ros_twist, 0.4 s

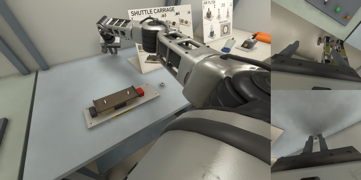R 680 -421 31, 36 -35 -86, 70 72 0, 21. L 271 330 155, 1 1 -100, 0 -100 -1, 110. Base. Head -44 45. Camera 99 -57 344, 51 -49 -71, -69 -72 0

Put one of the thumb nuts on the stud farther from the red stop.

right_twist: {linear: {x: -0.044, y: 0.072, z: 0.144}, angular: {x: 0.00, y: 0.01, z: 1.31}}
right_gripper: {position: 0.000}
left_twist: {linear: {x: 0.000, y: 0.000, z: 0.000}, angular: {x: 0.00, y: 0.00, z: 0.00}}
left_gripper: {position: 0.110}
cmd_vel: {linear: {x: 0.000, y: 0.000}, angular: {z: 0.000}}
head: {pan: 0.00, tilt: 0.00}
